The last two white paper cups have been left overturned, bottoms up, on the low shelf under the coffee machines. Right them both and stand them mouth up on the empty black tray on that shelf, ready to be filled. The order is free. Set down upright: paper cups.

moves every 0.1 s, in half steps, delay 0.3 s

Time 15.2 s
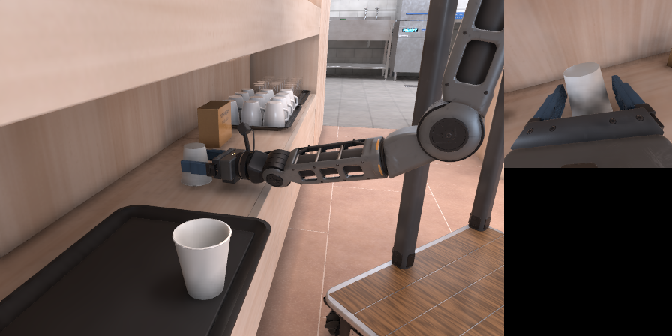C521 R460579476409504540540500592085e585542410

hold
R502496499500500500497
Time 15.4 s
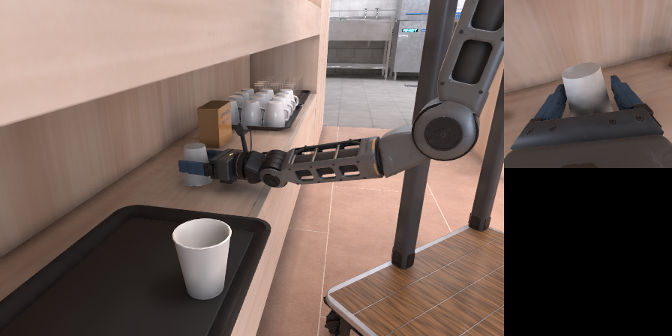C521 R459579476409504540540500592082e584542410

hold
R501496502500500500497
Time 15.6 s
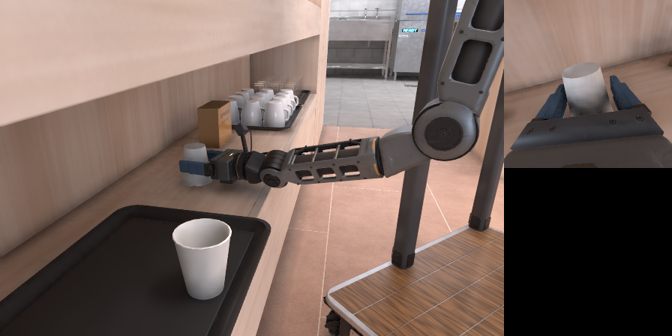C521 R459579476409504540540500592079e584542410

hold
R502496499501500502497
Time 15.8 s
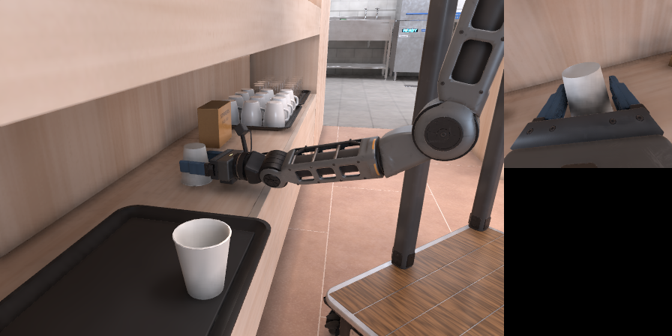C521 R459579476409504540540500592076e584542410

R502498499
R502498499500500500497
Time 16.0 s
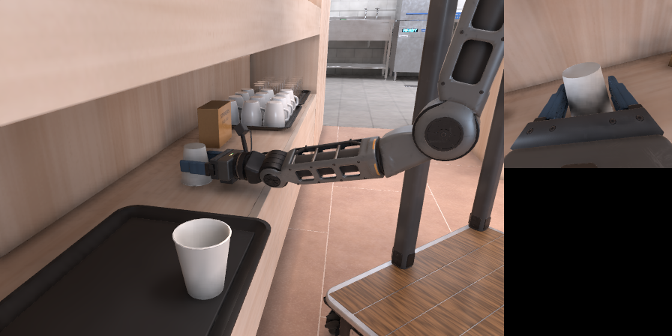C521 R459579476409504540540500592073e584542410

hold
R500496500500500500497
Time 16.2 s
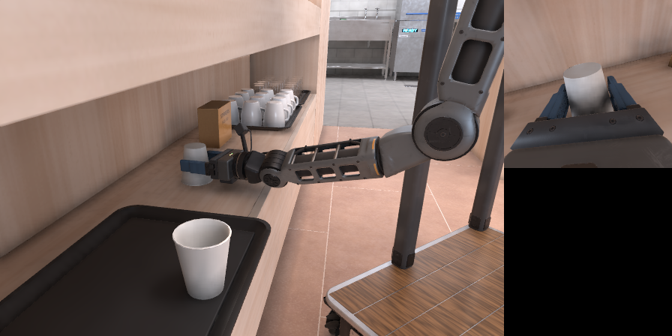C521 R459579476409503540540500592070e584542410

hold
hold
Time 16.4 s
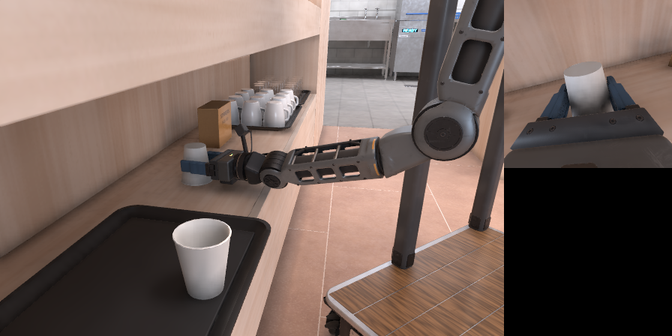C521 R459579476409504540540500591068e584542410

R503494501500500500497
R508484497
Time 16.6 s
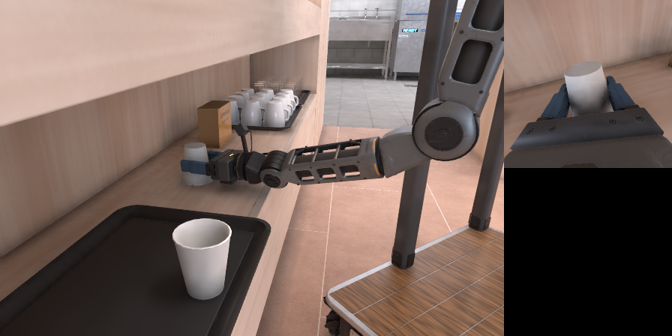C521 R459579476409504540540500591067e584542410

R514472493
R523464486498500501497
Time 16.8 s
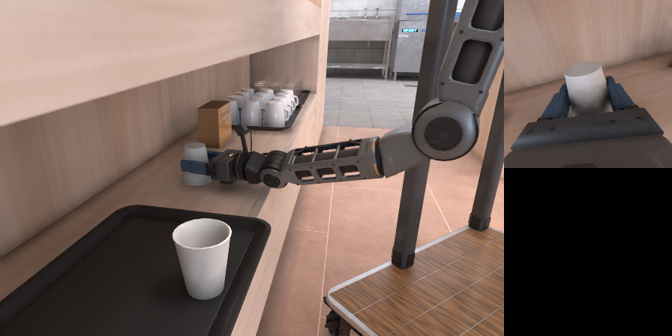C521 R459579476409504540540500591066e584542410

R529458479497500503500
R536460468487500507500
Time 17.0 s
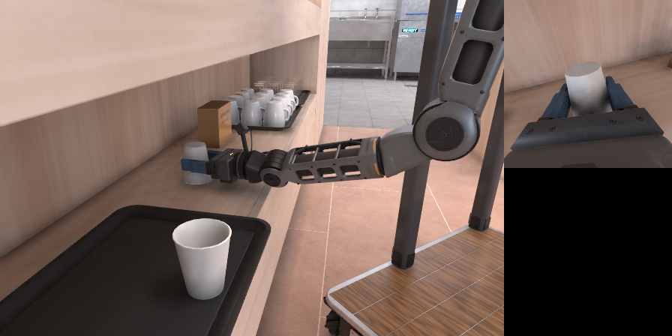C521 R460577476409504540540500591064e587542409

R541464460473498514500
R544474451457498522497
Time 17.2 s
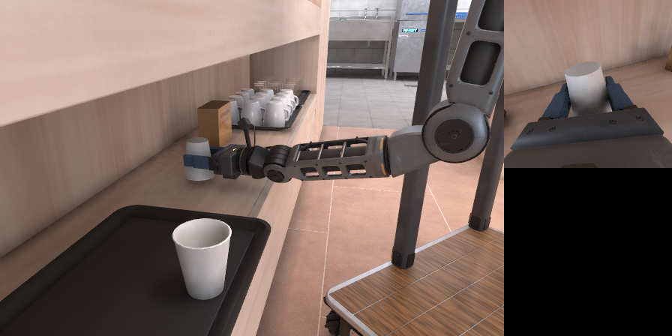C521 R462574474409504540540501591063e592543407

R545482442442500527500
R546488437430500531500
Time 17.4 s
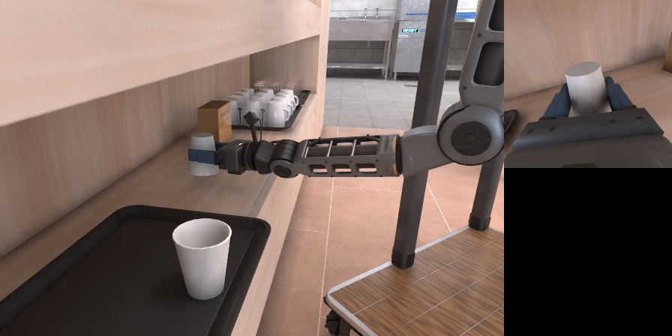C521 R465571471409504540540505591062e595543406

R547490435423500535500e560492472
R546492433419498535497e561488474
